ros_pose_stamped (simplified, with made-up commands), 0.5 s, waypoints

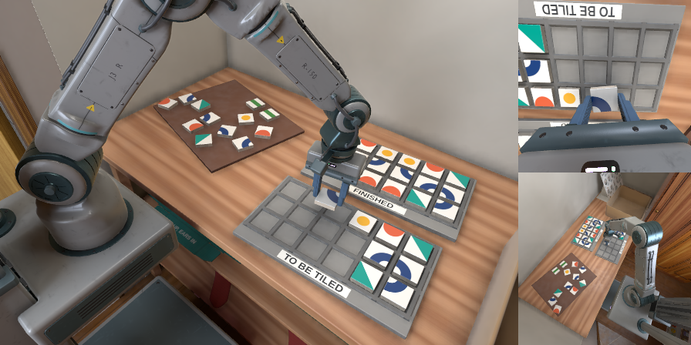R 440 -336 896, -1 0 -100, -18 98 0, 47. Base. Camera -75 -561 1456, 57 47 -67, 64 -77 0
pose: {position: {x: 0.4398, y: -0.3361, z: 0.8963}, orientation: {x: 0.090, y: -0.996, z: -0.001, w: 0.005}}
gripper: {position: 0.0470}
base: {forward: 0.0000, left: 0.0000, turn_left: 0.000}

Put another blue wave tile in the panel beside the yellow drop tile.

pose: {position: {x: 0.4066, y: -0.4186, z: 0.8834}, orientation: {x: 0.033, y: -0.999, z: 0.000, w: 0.003}}
gripper: {position: 0.0370}
